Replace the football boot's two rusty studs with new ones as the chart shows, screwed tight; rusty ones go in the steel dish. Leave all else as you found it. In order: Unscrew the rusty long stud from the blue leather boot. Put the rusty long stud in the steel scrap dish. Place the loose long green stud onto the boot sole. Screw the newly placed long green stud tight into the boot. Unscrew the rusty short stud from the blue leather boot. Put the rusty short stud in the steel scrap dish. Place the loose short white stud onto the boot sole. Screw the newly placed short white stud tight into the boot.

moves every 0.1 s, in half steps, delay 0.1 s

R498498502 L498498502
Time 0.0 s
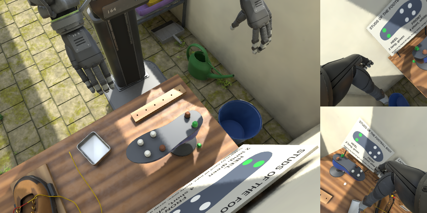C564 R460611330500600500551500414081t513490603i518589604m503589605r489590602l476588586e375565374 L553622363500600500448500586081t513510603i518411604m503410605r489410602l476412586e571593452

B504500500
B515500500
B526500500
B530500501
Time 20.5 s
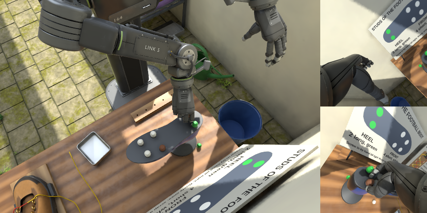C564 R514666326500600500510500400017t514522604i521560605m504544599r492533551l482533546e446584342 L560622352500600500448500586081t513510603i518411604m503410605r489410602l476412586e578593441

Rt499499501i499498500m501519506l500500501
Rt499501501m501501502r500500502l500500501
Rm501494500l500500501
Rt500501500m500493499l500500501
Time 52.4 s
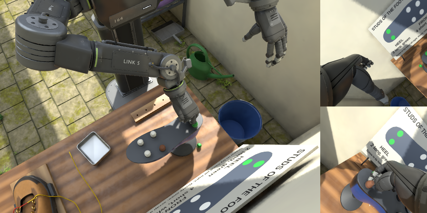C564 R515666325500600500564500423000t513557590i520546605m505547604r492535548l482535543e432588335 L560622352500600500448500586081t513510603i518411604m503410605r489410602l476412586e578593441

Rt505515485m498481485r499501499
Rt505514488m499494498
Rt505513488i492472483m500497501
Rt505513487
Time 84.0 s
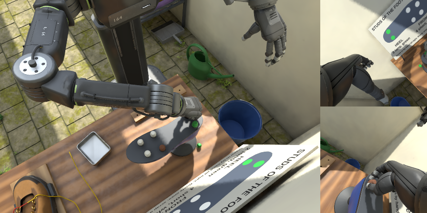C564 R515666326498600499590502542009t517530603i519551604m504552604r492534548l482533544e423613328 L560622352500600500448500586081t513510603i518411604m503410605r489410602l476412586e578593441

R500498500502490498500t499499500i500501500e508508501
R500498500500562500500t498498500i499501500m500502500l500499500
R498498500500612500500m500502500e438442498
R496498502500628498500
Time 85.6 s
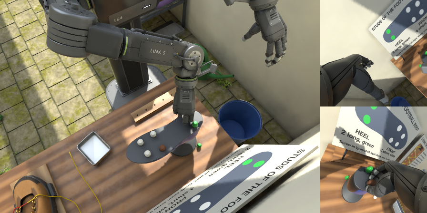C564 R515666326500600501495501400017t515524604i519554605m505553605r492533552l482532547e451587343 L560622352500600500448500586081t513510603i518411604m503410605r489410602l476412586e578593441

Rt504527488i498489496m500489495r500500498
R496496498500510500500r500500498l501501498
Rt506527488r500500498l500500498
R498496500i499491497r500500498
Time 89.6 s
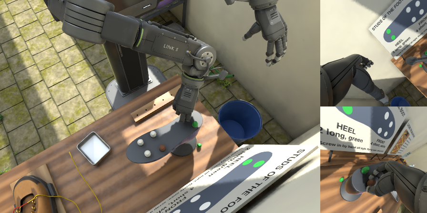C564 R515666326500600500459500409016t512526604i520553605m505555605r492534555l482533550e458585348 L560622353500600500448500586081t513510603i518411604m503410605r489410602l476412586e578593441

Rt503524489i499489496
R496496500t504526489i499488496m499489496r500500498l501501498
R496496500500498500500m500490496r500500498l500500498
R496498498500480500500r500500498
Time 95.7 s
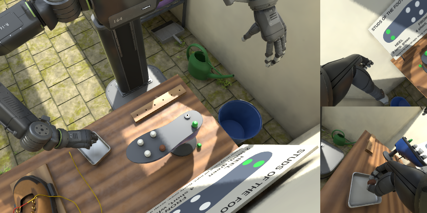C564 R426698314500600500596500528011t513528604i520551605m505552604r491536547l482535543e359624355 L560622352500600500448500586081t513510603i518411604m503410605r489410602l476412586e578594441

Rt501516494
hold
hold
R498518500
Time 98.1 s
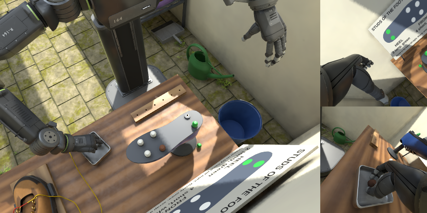C564 R426710314500600500596500528023t512522604i520557605m506557605r492535553l482533548e363626350 L560622352500600500448500586081t513510603i518411604m503410605r489410602l476412586e578594441

Ri500501500l501500501
hold
Rr500500502l500500501
Rl500500501
Rt500499500 Li501500500r500507501l500501501
Lm501500500r500532497l501517506
Li502500500m502500500r501553476l505544499
Lr502547460l506553476
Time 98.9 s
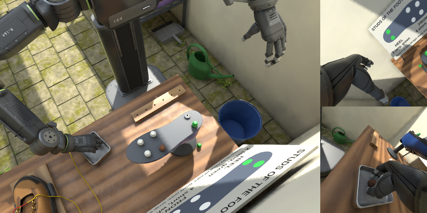C564 R426710314500600500596500528024t512521604i520558605m506558605r492534555l482533550e363626350 L560622352500600500448500586081t513510603i518411604m503410605r489420603l477416588e578594441

Lr502525458l504537460
Lr501505475l501513466
Lr500500493l500499485
Lr500500497l501499496
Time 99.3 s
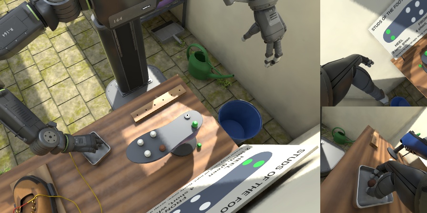C564 R426710314500600500596500528024t512521604i520558605m506558605r492534555l482533550e363626350 L560622352500600500448500586081t513510603i520411604m505410605r491467562l482469560e578594441

L496506498498502502500t500495501i500508501m500506500r500500498l501500498e498496500
L491522489496508502500t500489501i500514501m500511500e500502496
L484542477493514507500t500489501i500514501m500512500e501510492
L479562468491518509500t500487500i500511500m500512500e507528487
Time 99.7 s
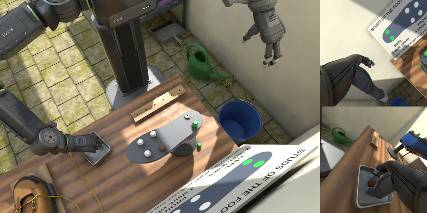C564 R426710314500600500596500528024t512521604i520558605m506558605r492534555l482533550e363626350 L559623351499600500450500586076t513506604i520419606m505416605r492467556l482467551e578593441

L476578462489522511500t500488500i500511500m500512500
L474590458489524513500t500488500i500511500m500512500
L472598456489526515500t500487500i500511500m500512500
L472600454487528515500t500489500i500505500m500511500
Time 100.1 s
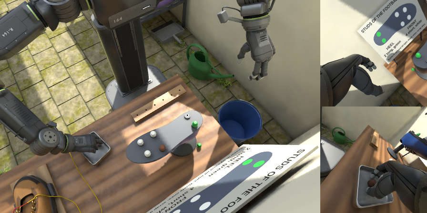C564 R426710314500600500596500528024t512521604i520558605m506558605r492534555l482533550e363626350 L555635344493600495460502592046t513491605i520433606m505431605r492467556l482467550e579599438

L472602454487528515500t500495500i500505500m500505500
L472602456487528515500t500497500m500504500e499558470
L472604456490526517500i500503499
L472604456490526517500t501488497i499507498m500507498r500500498l500500498
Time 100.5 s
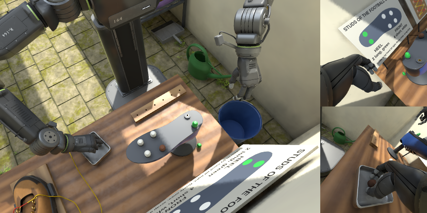C564 R426710314500600500596500528024t512521604i520558605m506558605r492534555l482533550e363626350 L550653336483598491476505597029t513482605i520441606m505440605r492467556l482467550e580610433

L472604456491526517500t500497500i500502500m500502500r500500499l500500499
L472604456491526517500t500501500i500499500m500499500
L474604454491526517500t499505501i501496501r500500501l500500501
L474604454491526517500
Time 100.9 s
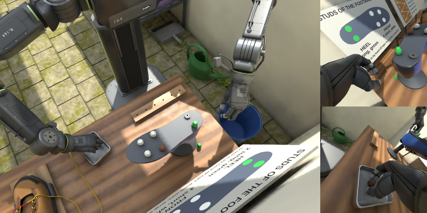C564 R426710314500600500596500528024t512521604i520558605m506558605r492534555l482533550e363626350 L545668329473596491489507599018t513476604i519445605m505444605r492467555l482467549e578621427

L474604456494524519500
L474602456494524519500
L474596460495522516500
L477586466495520514500
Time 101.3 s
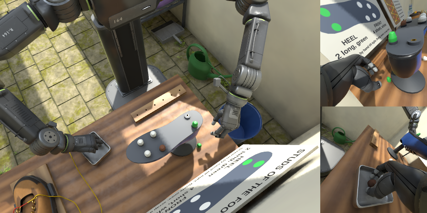C564 R426710314500600500596500528024t512521604i520558605m506558605r492534555l482533550e363626350 L539688320461592493506510599026t512480604i520441605m505442605r492467556l482467550e571636418

L480572474497516512500
L482558480497514510500
L487542487
hold
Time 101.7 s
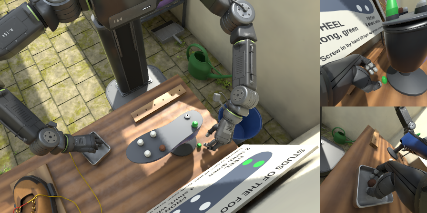C564 R426710314500600500596500528024t512521604i520558605m506558605r492534555l482533550e363626350 L535700315453588497515511598026t512480604i520441605m505442605r492467556l482467550e561649411

hold
R500498504 L500502504500500500500
hold
hold
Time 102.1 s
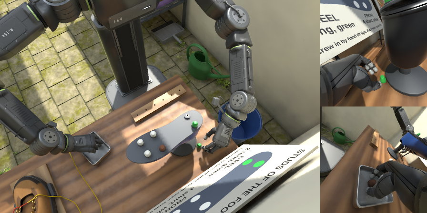C564 R426710314500600500596500528024t512521604i520558605m506558605r492534555l482533550e363626350 L534704313452587498517512598026t512480604i520441605m505442605r492467556l482467550e558651409

L490514501
L480530502
L476536502e479514490
L480532504
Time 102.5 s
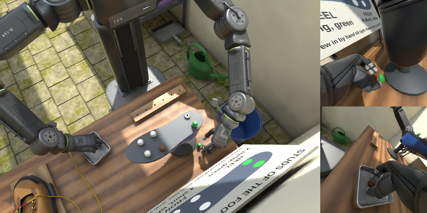C564 R426710314500600500596500528024t512521604i520558605m506558605r492534555l482533550e362626350 L533706313452587498517512598026t512480604i520441605m505442605r492467556l482467550e557652408

L488522503
L492514503
L496506502
L498502502
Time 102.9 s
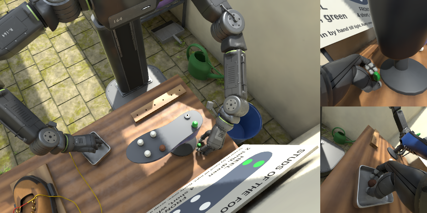C564 R426710314500600500596500528024t512521604i520558605m506558605r492534555l482533550e363626350 L530711313451587498517512598026t512480604i520441605m505442605r492467556l482467550e554654407

hold
Lt500495500i500505500m500505500
hold
Li500505500m500505500
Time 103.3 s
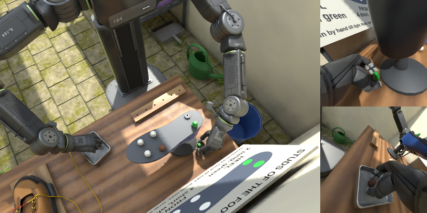C564 R426710314500600500596500528024t512521604i520558605m506558605r492534555l482533550e363626350 L530711313452587498517512598022t513478604i520443605m505444605r492467556l482467550e554654407

Lt499496500i500504500m500504500
Lt499498500i500501500m500501500
Lt500494499i499504499m500503499r500499499l500500499
L500500504t501488496i499506498m500506498r500500498l500500498
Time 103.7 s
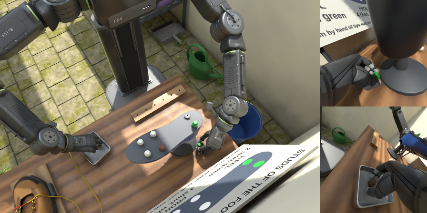C564 R426710314500600500596500528024t512521604i520558605m506558605r492534555l482533550e363626350 L530712313452587498517512598015t513475605i520447606m505447605r492467556l482467550e554654407

Lt501483494i498509497m500508497r500500497l501500498
L502496504t501487496i499507498m500506498l501500498
L506488503t500490497r500500498l501500498
L514472505r500500498
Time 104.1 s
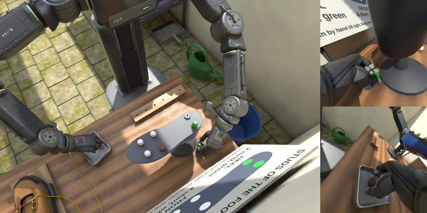C564 R426710314500600500596500528024t512521604i520558605m506558605r492534555l482533550e363626350 L530712313452587498517512598012t513473604i520448605m506448605r492467553l483467548e554654407

L524454504r500500498l500500498
L524452504r500500498l500500498
L516468505
L506484503r500500498l500499498
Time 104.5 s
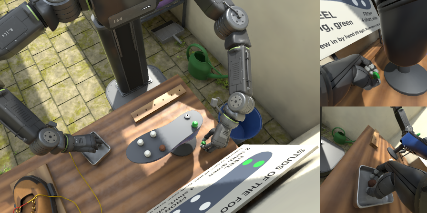C564 R426710314500600500596500528024t512521604i520558605m506558605r492534555l482533550e363626350 L533705313452588498517512598012t513473604i520448605m506448605r492467551l482467545e557652409

hold
hold
Lr500499499l500499499
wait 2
L501498506
L501496506t501489497r499499499l500499499
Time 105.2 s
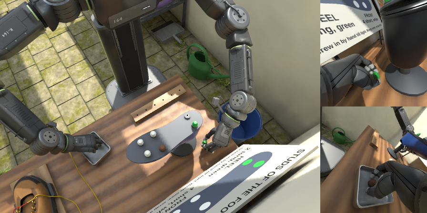C564 R426710314500600500596500528024t512521604i520558605m506558605r492534555l482533550e363626350 L534704313452587498517512598012t513473604i520448605m506448605r492466548l482466543e558651409

hold
hold
hold
L511474507500488500500r500499499
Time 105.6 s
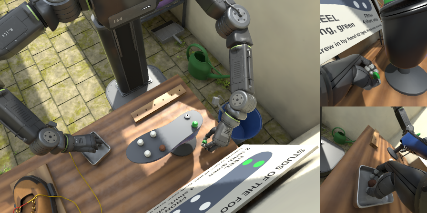C564 R426710314500600500596500528024t512521604i520558605m506558605r492534555l482533550e363626350 L534704314452587498517512598012t513474604i520449605m506449605r491465547l482465543e558651409

L521448512500476498500
L528422516500464498500e564428540
L528406520500458498500t501487496m499506497
L524400522502454500500t501485495i499507498m499507497
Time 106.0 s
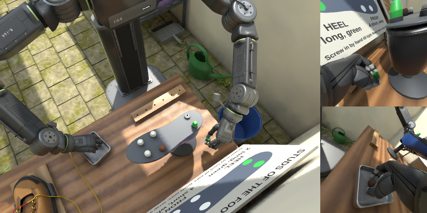C564 R426710314500600500596500528024t512521604i520558605m506558605r492534555l482533550e363626350 L537697315453588492506512599012t513474604i520449605m506449605r491464547l482464542e565645413

L516396525502454500500t502483494i499508497m499508496
L505396528502452502500m500508497
L493396529502452502500i498509497
L476400528502452500500
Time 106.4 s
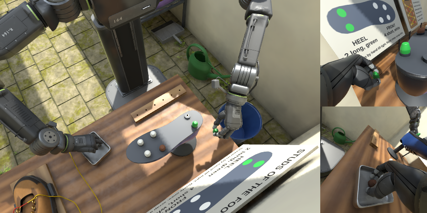C564 R426710314500600500596500528024t512521604i520558605m506558605r492534555l482533550e363626350 L540680318458589481479511597011t513473604i521449605m505449605r491464547l482464542e574626419

L460404528502450500500e502458504
L442416527502450500500e491464485
L426430527502450500500e479466466
L412452526502452500500
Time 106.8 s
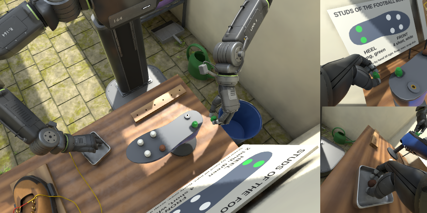C564 R426710314500600500596500528024t512521604i520558605m506558605r492534555l482533550e363626350 L535664322465589471452510587011t514473604i520449605m505449605r491464547l482464542e575617422

L410470522502454500500
L419492519502460500500e450480432
L435508514502468500500e450478438
L459512510502480500500e464480459
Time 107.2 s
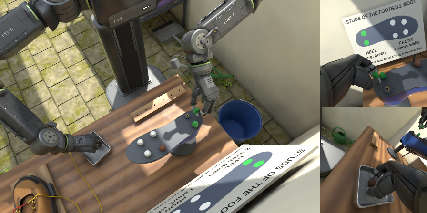C564 R426710314500600500596500528024t512521604i520558605m506558605r492534555l482533550e363626350 L520658326474589463431509572011t514473604i520449605m505449605r491464547l482464542e569613413

Lt500486495i499508498m499507497
Lt500488496i499506498m499506498
L500498504500498500500
hold
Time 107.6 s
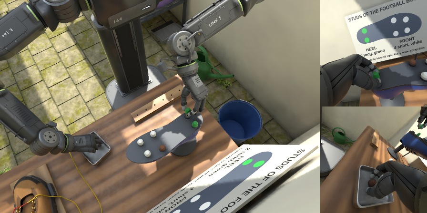C564 R426711314500600500596500528024t512521604i520558605m506558605r492534555l482533550e363626350 L515660326477590462425509565011t514473604i520449605m505449605r491464547l482464542e565611408

hold
hold
L502512502e496494496
L502524502e493490495
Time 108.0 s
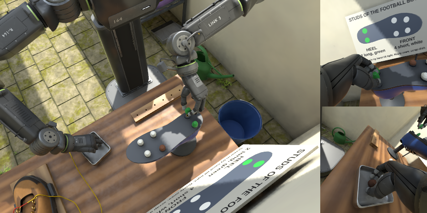C564 R426710314500600500596500528024t512521604i520558605m506558605r492534555l482533550e363626350 L515659326478590462424509565012t513473604i520449605m504449605r491464547l482464542e565611407

L502530502e493498493
L500528504e495502494
L500522504e498506496
L500516504e498508496
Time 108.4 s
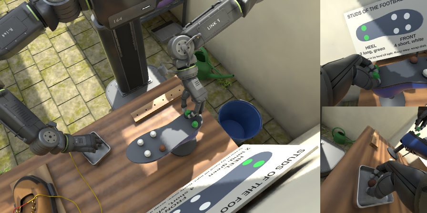C564 R426710314500600500596500528024t512521604i520558605m506558605r492534555l482533550e363626350 L516664326478590462424509565012t513473604i520449605m504449605r491464547l482464542e564610407

R500498502 Le498508496
Lt499487496i499507498
Lt499488496i499506498
hold
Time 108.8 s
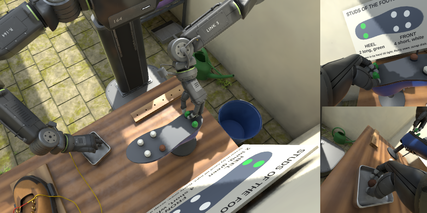C564 R426710314500600500596500528024t512521604i520558605m506558605r492534555l482533550e363626350 L515666326478590462424509565012t513473604i520449605m504449605r491464547l482464542e564611406

hold
Lt500494499i499503500m500503499
Lt500499500i500500501m500500501
Lt500501500i500499500m500499500
Lt500501500i500498500m500498500
Lt500502499i500498499m500498499
Lt500503500i500497500m500497500
Lt500504500i500496500m500496500
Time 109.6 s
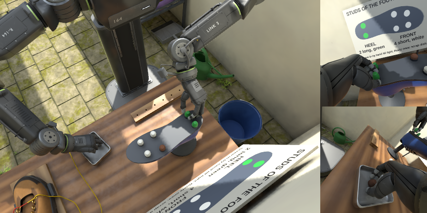C564 R426711314500600500596500528024t512521604i520558605m506558605r492534555l482533550e363626350 L516666326478590462424509565017t513476604i520447605m504447605r491464547l482464542e564611406

Lt500502500m500496500r500500501l500501501
Lt500501500r500502505l501503503
Lr500501504l500501503
L500494502m501499500r500502504l501501505
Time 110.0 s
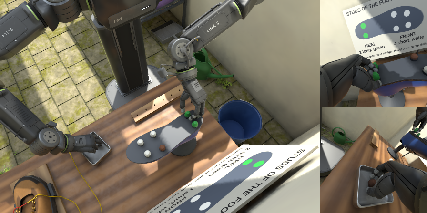C564 R426710314500600500596500528024t512521604i520558605m506558605r492534555l482533550e363626350 L516666326478590462424509565023t513479604i520443606m504443605r491466549l482466544e564611406

L500486502r500500504e496484498
L500472504l500501503e494466501
L500460504r500499503l500501502e492454503
L512450517504500498500t500506500i500494500m500495500r500500502l500500501e499446516
